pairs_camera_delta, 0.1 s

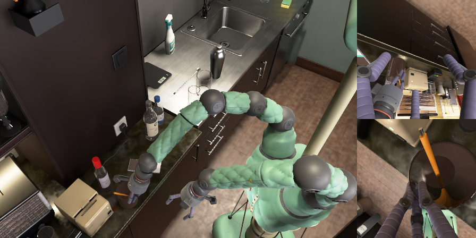R -208 354 1375, -36 75 56, -50 -66 56, 8. L 4 350 1256, -43 58 70, 39 81 -43, 92. Camera 1367, 0 -64 -77

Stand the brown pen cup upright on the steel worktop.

R: position x=-1 y=-17 z=-20 rotation rx=+0.1 ry=-0.1 rz=+0.1 grip=-8 | L: position x=+0 y=+0 z=+0
